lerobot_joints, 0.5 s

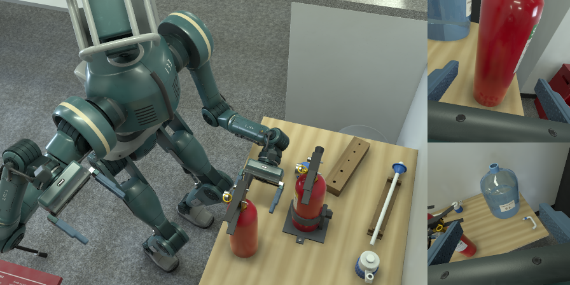R joints 0 72 66 136 90 -93 -152, 335 -381 487, 89 10 -44, 10 -99 -2, 110. L joints 11 -1 -8 102 -113 77 -62, 456 -15 140, 22 -93 -28, -97 -23 0, 110. Torso joints 348. Base. Camera 860 -541 1321, -43 43 -80, 78 62 -9
{"right_j1.pos": -0.4, "right_j2.pos": 71.6, "right_j3.pos": 66.2, "right_j4.pos": 135.9, "right_j5.pos": 90.3, "right_j6.pos": -93.4, "right_j7.pos": -152.2, "right_grip.pos": 100, "left_j1.pos": 10.9, "left_j2.pos": -0.6, "left_j3.pos": -8.4, "left_j4.pos": 101.5, "left_j5.pos": -112.8, "left_j6.pos": 76.7, "left_j7.pos": -61.8, "left_grip.pos": 100, "t1.pos": 347.7, "forward.pos": 0.0, "left.pos": 0.0, "turn_left.pos": 0.0}

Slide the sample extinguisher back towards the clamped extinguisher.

{"right_j1.pos": -0.4, "right_j2.pos": 71.7, "right_j3.pos": 66.2, "right_j4.pos": 135.8, "right_j5.pos": 90.3, "right_j6.pos": -93.4, "right_j7.pos": -152.2, "right_grip.pos": 100, "left_j1.pos": 14.3, "left_j2.pos": -4.4, "left_j3.pos": -16.2, "left_j4.pos": 92.6, "left_j5.pos": -116.3, "left_j6.pos": 68.0, "left_j7.pos": -63.0, "left_grip.pos": 100, "t1.pos": 347.4, "forward.pos": 0.0, "left.pos": 0.0, "turn_left.pos": 0.0}
